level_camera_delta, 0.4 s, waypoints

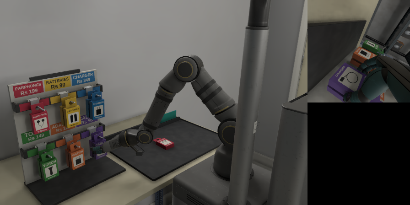R -224 577 1056, -63 39 67, -72 1 -69, 51, tips 13 6 105, 18 69 105, 3 70 105. Base. Camera 682, 0 34 94, 100 0 0

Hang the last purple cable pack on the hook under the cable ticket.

R500501500500500500499t499499500m500500500 B500500500
